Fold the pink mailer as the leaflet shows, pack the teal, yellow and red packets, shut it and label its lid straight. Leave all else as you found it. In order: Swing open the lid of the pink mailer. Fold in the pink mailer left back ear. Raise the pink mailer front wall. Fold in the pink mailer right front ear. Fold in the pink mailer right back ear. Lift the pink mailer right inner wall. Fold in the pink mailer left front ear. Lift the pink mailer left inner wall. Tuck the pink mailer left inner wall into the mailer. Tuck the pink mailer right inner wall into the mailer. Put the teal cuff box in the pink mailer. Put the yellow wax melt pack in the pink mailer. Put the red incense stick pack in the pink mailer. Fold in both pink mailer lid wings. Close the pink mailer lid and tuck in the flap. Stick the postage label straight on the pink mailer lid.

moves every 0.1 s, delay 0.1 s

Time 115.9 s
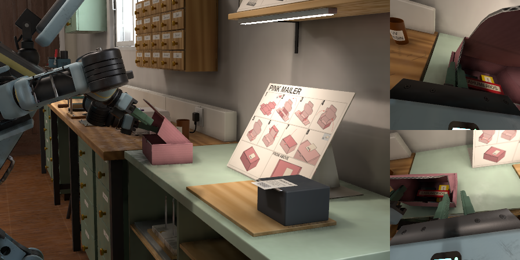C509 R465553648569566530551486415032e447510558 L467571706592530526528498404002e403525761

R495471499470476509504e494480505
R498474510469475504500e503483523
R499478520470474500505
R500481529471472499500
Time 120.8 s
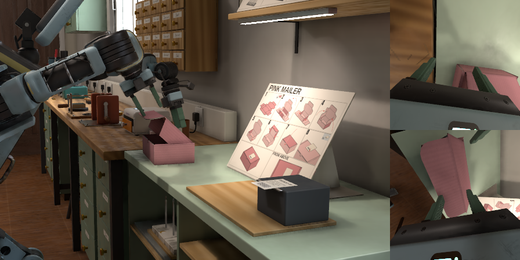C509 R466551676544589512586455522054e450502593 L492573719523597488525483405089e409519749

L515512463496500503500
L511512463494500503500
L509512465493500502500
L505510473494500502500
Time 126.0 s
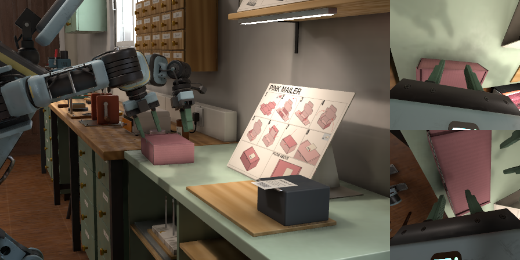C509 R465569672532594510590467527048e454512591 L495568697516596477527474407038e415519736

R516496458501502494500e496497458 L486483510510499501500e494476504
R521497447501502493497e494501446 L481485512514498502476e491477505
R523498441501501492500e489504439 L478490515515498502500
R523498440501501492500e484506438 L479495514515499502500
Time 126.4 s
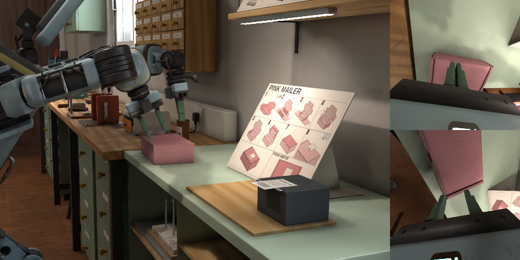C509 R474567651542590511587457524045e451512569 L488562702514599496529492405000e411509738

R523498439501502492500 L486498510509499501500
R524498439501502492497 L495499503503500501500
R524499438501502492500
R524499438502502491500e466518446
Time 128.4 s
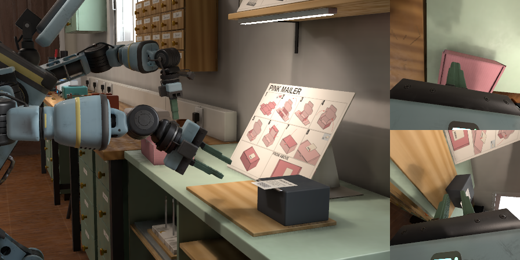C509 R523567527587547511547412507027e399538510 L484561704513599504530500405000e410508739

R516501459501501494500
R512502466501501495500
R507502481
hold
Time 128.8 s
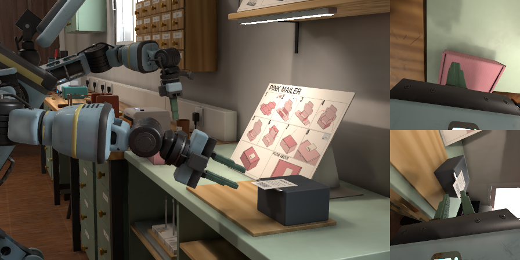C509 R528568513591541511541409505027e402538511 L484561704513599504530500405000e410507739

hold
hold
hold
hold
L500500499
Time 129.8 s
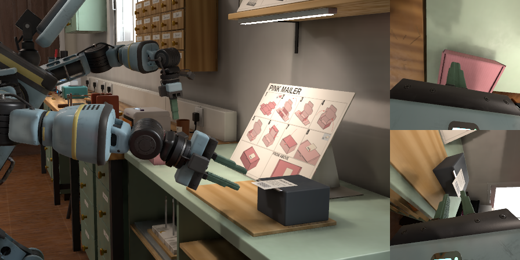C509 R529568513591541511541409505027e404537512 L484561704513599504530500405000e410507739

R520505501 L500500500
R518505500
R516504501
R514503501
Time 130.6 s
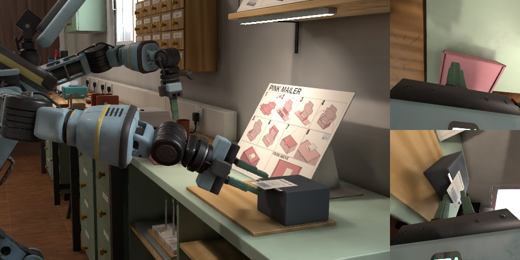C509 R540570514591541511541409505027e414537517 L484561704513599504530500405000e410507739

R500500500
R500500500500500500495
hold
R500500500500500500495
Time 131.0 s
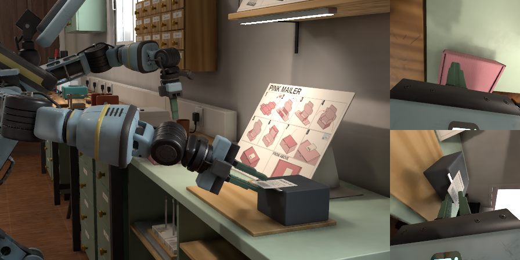C509 R540570514591541511541409505017e414537517 L484561704513599504530500405000e410507739

hold
R500500500499500500497
hold
R500500500500500500497
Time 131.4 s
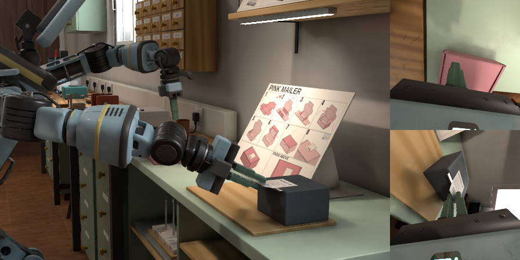C509 R540570514591541511541409505008e414537517 L484561704513599504530500405000e410507739

hold
hold
hold
R500498500500500501497
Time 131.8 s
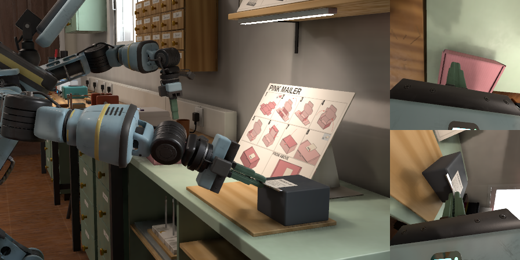C509 R540569514591540511540408505002e414537517 L484561704513599504530500405000e410507739

R501491500
R501483499
R500479500
R497481503
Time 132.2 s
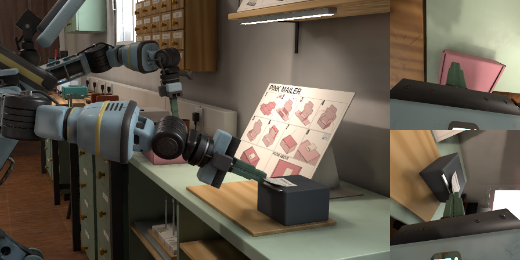C509 R540565514591541511540409506000e414536517 L484561704513599504530500405000e410507739

R495485509501500501500
R490491523500500504500
R485496538499500506500
R480498552499501506500
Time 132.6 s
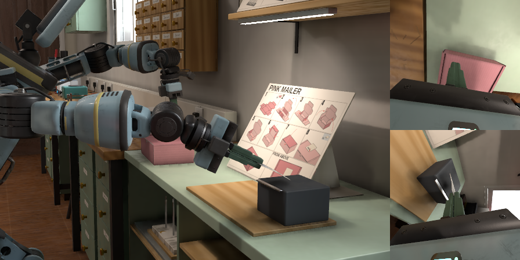C509 R537559521589544511544410506000e410535515 L484561704513599504530500405000e410507739

R476499559499501505500
R475499563499501504500
R475499563499501503500
R475499565499500503500
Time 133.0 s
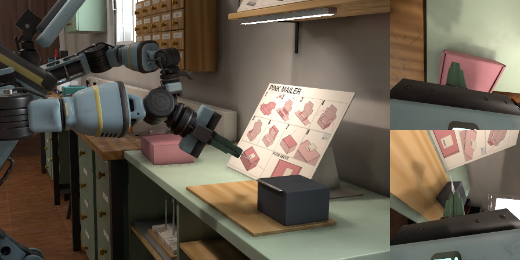C509 R526559546586551508550414507000e408535513 L484561704513599504530500405000e410507739

R475499564
R474501565499500501500e516491508 Le500501500
R474501564
R474499566
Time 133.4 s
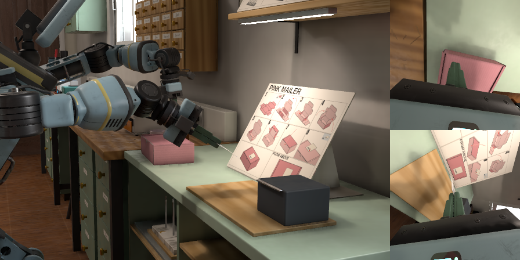C509 R515559572585553507552415508000e414532517 L484561704513599504530500405000e410508739

R473501567500501500500 L500500500
R474502564e538486529
R475502563499500499500e540485534
R475502564499500498500e543484543
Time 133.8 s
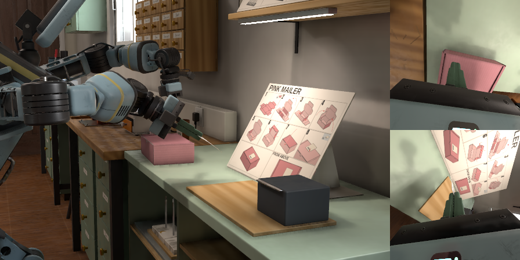C509 R503559600585552506552415508000e430527528 L484561704513599504530500405000e410507739

R474502564e542483549
R474502564500501498500e541482558
R474502563499501497500e538485566
R473503564499500497500e533490572
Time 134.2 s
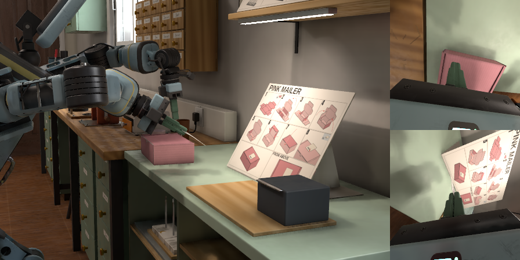C509 R492560627587549504549413509000e447520553 L484561704513599504530500405000e410507739

R473504565499500497500e527495576
R475504562500500496500e516488580
R475503560500500495500e504473582
R477502556499500493500e494470580
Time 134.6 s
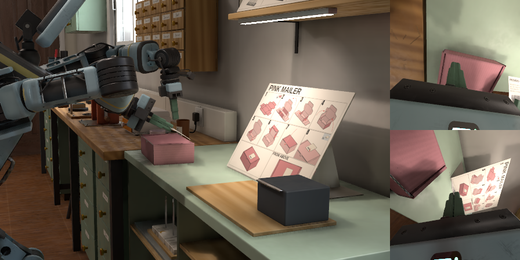C509 R481562654589545503544411509000e454513586 L484561704513599504530500405000e410507739

R478502553499500493500e487478576
R482503543500500494500e485486561
R486504532500500494500e487495546
R493510517500500496500e491499529
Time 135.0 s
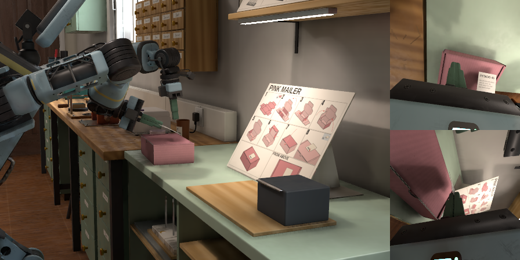C509 R473563674593535502535407510000e448507613 L484561704513599504530500405000e410507739

R497516506e494499517
R500510501e497499507
R500504500e499499502
hold
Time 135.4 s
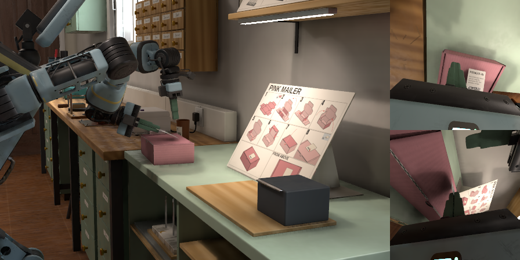C509 R471567677594533502533406510000e447506618 L484561704513599504530500405000e410507739

hold
hold
hold
R502502499 L502502487500500500510
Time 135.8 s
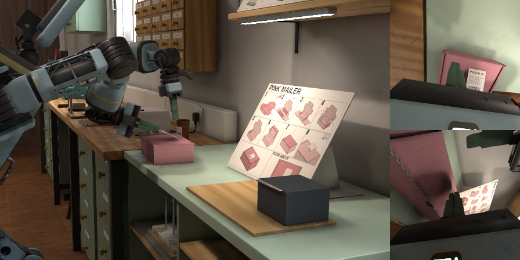C509 R471567677594533502533406510000e447506618 L484561704513599504530500405000e410507739

R504504497 L503504473500500500523
R504506497 L504509462
R501506499 L505512461500499500511
L503518465
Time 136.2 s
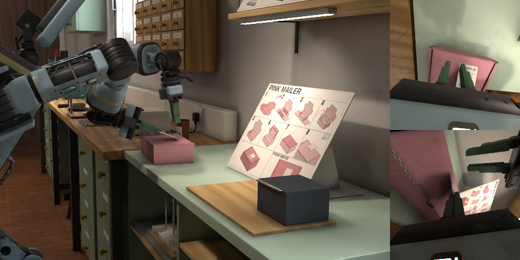C509 R472569676594534502533406510000e447508618 L486565690513599504530500405027e414510729

R500501500 L501521473
L500521483
L500518491
L499515497
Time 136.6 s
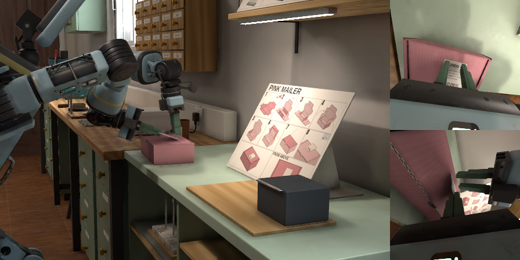C509 R472570676594533502533406510000e447508618 L486573682513599504531500405027e416514724

L499511499
L500506501
hold
hold
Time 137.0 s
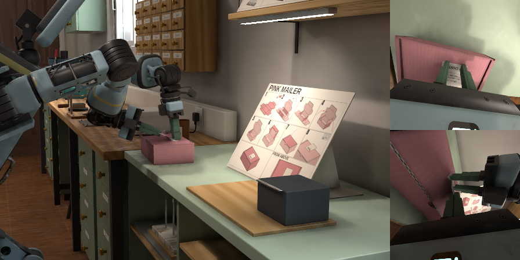C509 R473570676594534502533406510000e447508618 L486575681513599504531500405027e417515724

R499498500500500499510 L501504501
R499496500500500499514
R500496500
R500497500
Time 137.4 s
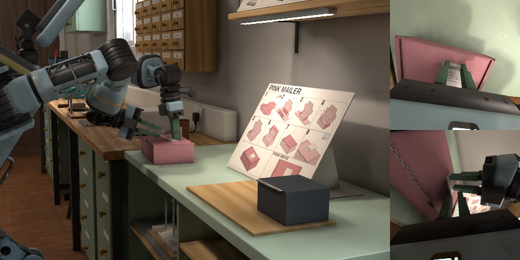C509 R472569676594533502532406510014e447507618 L486575681513599504531500405027e417515724

R500498500
R499499500
R492497498
R483494497 L500503501
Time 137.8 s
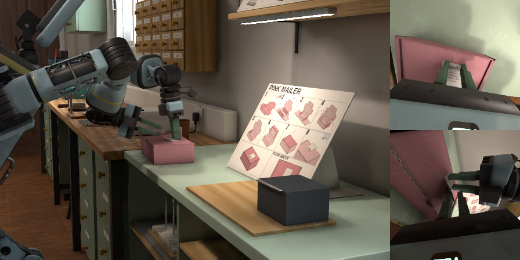C509 R471568676594533502532406510014e447507618 L486575681513599504531500405027e417515724

R477491496 L496498499
R474488496500501501519e491487507 L491492498
R470484495e489482507 L488492497
R467481494500500500530e486479508 L487497496
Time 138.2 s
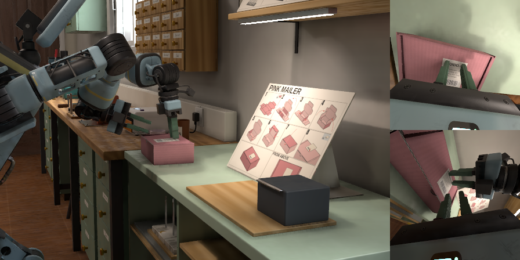C509 R460562674594533502533406510033e444502620 L483573681513599504531500405027e416513726

R471482494e486480507 L488502496
R477485495e486482507 L490504497
R487492497e490489505 L494507498
L498509499
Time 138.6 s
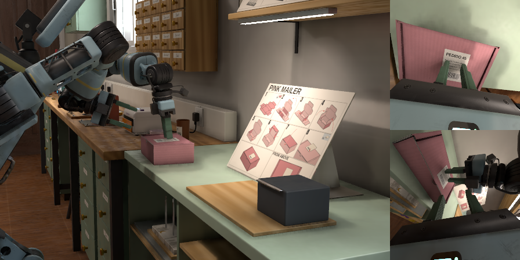C509 R450556672594533502533406510050e439494622 L479575679513599504530500405027e415512728

R500500500 L500507500
L500503500
L496497499
L492491497
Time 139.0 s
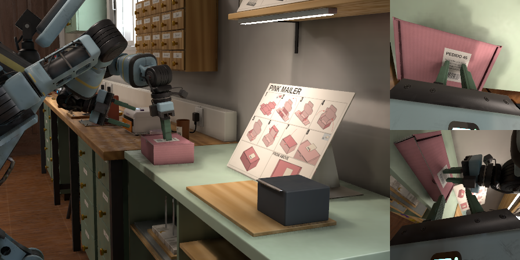C509 R450556672594533502533406510050e438494622 L478575679513599504531500405027e415512728

L489492497e496489503
L488498497
L489502497
L490504497
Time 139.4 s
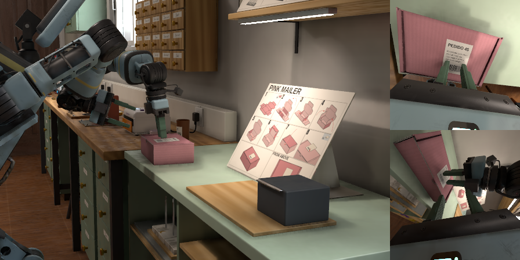C509 R450556672594533502533406510050e438494622 L473574677513599504531500405027e413508730

L494507498
L498510499
L500508500
L500504500
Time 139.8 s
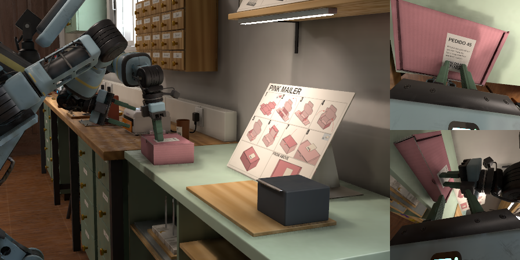C509 R450556672594533502533406510050e438494622 L472576677513599504531500405027e413509731

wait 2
L502494500
L505483501
R500500500 L507474503
L507472507
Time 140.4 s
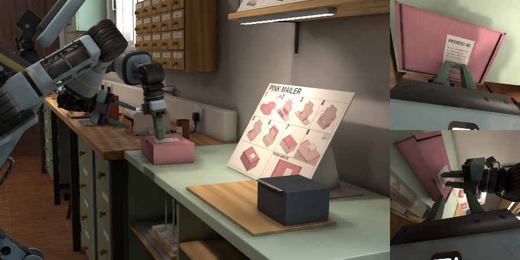C509 R450556672594533502533406510050e438494622 L473571677513599504531500405027e413507730

L505471519498501499500
L502472533497501498500
L498476544495501497500
L495479548494501496500
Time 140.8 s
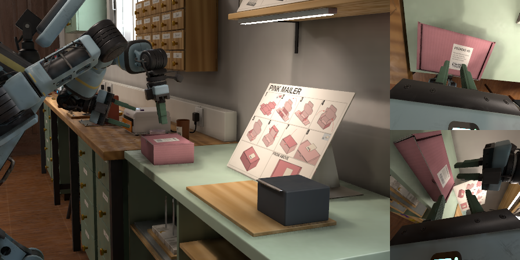C509 R450556672594533502533406510050e438494622 L474559687515599501530496405027e407503741

L493483551494501497500
L493486550494501497500e473499542
L494490544495501497500
L495493535496501498500
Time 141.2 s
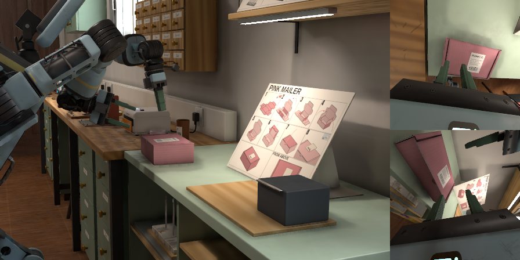C509 R450556672594533502533406510050e438494622 L471552709520598491528486405027e396503759

L497497520
hold
hold
hold
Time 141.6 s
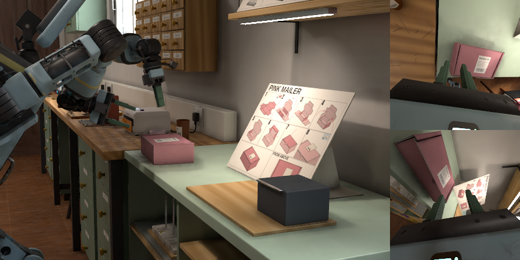C509 R450556672594533502533406510050e438494622 L470551716521597489526483405027e394504762

hold
hold
hold
hold
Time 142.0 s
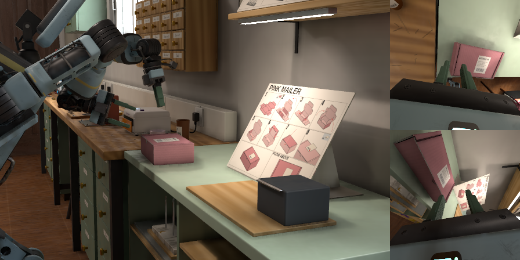C509 R450556672594533502533406510050e438494622 L470551716521597489527483405027e394504762

hold
hold
hold
hold
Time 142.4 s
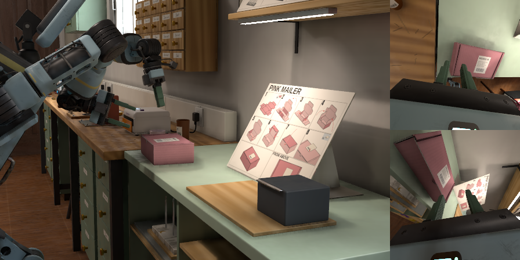C509 R450556672594533502533406510050e438494622 L470551716521597489527483405027e394504762

done
